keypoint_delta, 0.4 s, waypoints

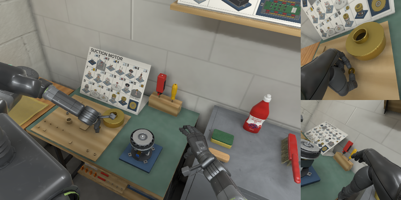R 195 716 579, -23 76 61, -16 -64 75, 96, tips 15 -12 123, 21 106 124, 4 106 125, -13 107 122, -28 104 102. L -222 853 760, 0 100 0, 11 0 -99, 7, tips 18 -31 107, 18 -61 108, 6 -45 64, -10 -41 58, -22 -41 52. Base. Camera 868, 4 64 77, 100 -7 0

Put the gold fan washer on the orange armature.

R501500501499500498497500498t500500500r500500500 L512445492500501507501501494t500497499i501504498m500500500r500500500l501501500 B500500500
